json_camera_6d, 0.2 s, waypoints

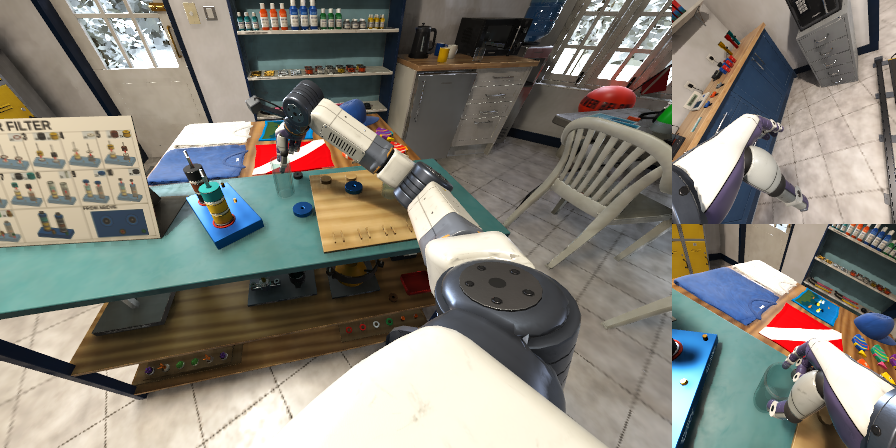R -165 -184 672, -26 75 61, -30 -66 69, 35, tips 15 12 124, 15 80 126, 6 44 70, -10 40 62, -21 40 56. L -569 552 -223, 0 72 69, 64 -53 55, 96, tips 15 12 123, 21 -106 124, 4 -106 125, -13 -107 122, -28 -104 102. Base. Head -43 44. Camera 447, 0 -72 -69
{"right": {"position": [-0.165, -0.184, 0.672], "rotation": [-0.919, -0.001, -0.395, -0.295, -0.662, 0.689], "gripper": 0.035, "thumb": [0.015, 0.012, 0.124], "index": [0.015, 0.080, 0.126], "middle": [0.006, 0.044, 0.070], "ring": [-0.010, 0.040, 0.062], "little": [-0.021, 0.040, 0.056]}, "left": {"position": [-0.569, 0.552, -0.223], "rotation": [-0.767, -0.443, 0.465, 0.642, -0.533, 0.551], "gripper": 0.096, "thumb": [0.015, 0.012, 0.123], "index": [0.021, -0.106, 0.124], "middle": [0.004, -0.106, 0.125], "ring": [-0.013, -0.107, 0.122], "little": [-0.028, -0.104, 0.102]}, "base": [0.000, 0.000, 0.000], "head": [-0.750, 0.768]}

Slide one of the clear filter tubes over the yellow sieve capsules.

{"right": {"position": [-0.165, -0.186, 0.670], "rotation": [-0.919, -0.001, -0.395, -0.295, -0.662, 0.689], "gripper": 0.019, "thumb": [0.016, 0.028, 0.122], "index": [0.017, 0.065, 0.123], "middle": [0.006, 0.044, 0.067], "ring": [-0.010, 0.040, 0.059], "little": [-0.021, 0.040, 0.054]}, "left": {"position": [-0.569, 0.552, -0.223], "rotation": [-0.767, -0.443, 0.465, 0.642, -0.533, 0.551], "gripper": 0.096, "thumb": [0.015, 0.012, 0.123], "index": [0.021, -0.106, 0.124], "middle": [0.004, -0.106, 0.125], "ring": [-0.013, -0.107, 0.122], "little": [-0.028, -0.104, 0.102]}, "base": [0.000, 0.000, 0.000], "head": [-0.749, 0.768]}
